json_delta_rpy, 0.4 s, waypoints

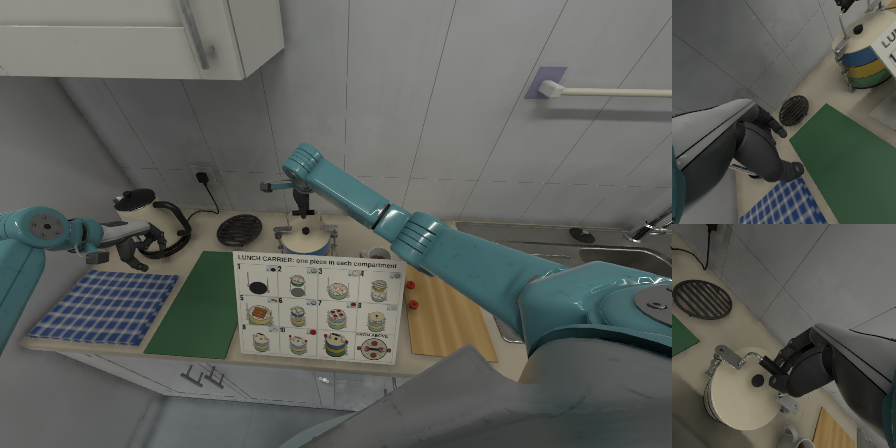R 605 -177 259, -7 6 -100, 92 -37 -9, 13, tips 16 32 124, 24 61 126, 7 60 125. L 609 208 262, 0 0 -100, -82 57 0, 30, tips 15 -16 124, 15 -78 125, 6 -44 74. Base. Head -26 45. Camera 98 -35 721, 64 -31 -70, -44 -90 0

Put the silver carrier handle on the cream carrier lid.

{"right": {"position": {"x": 0.0, "y": 0.0, "z": -2.0}, "rotation": {"roll": 0.6, "pitch": -0.3, "yaw": -1.4}, "grip": 0.00, "thumb": {"thumb_x": -0.4, "thumb_y": 3.1, "thumb_z": -0.9}, "index": {"index_x": -0.7, "index_y": -2.3, "index_z": -0.5}, "middle": {"middle_x": -0.1, "middle_y": -2.2, "middle_z": -0.9}}, "left": {"position": {"x": 0.7, "y": -0.8, "z": 1.0}, "thumb": {"thumb_x": 0.1, "thumb_y": -0.1, "thumb_z": 0.0}, "index": {"index_x": 0.0, "index_y": -0.8, "index_z": 0.9}, "middle": {"middle_x": 0.0, "middle_y": 0.1, "middle_z": 0.0}}, "base": {"forward": 0.4, "left": 0.7, "turn_left": -0.1}, "head": {"pan": 0.1, "tilt": 0.0}}
